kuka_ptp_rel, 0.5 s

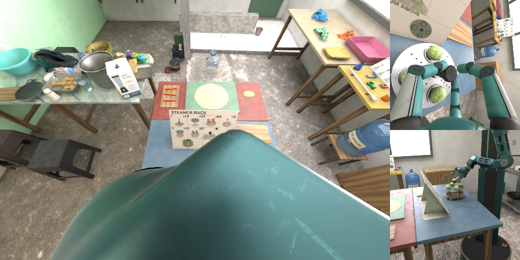R joints 108 -27 123 39 -72 33, 65 -311 186, -16 -80 -57, -91 -11 40, 28, tips 0 -26 153, 12 7 148, -24 14 153. Torso joints 839. Base. Head -52 62. Camera 70 -52 914, 29 -37 -88, -79 -62 0

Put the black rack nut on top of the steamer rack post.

PTP_REL {A1 -0.14, A2 0.18, A3 -0.65, A4 -0.60, A5 0.70, A6 -0.05}
GRIP(12.7)
